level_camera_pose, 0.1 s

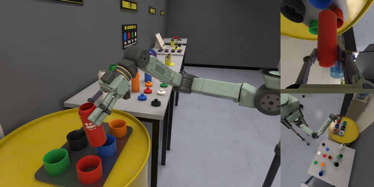R -151 262 464, -57 59 -57, 71 0 -70, 54. Base. Camera 452, 0 39 92, 100 0 0
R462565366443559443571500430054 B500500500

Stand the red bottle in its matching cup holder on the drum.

R462566358434547441566500425040
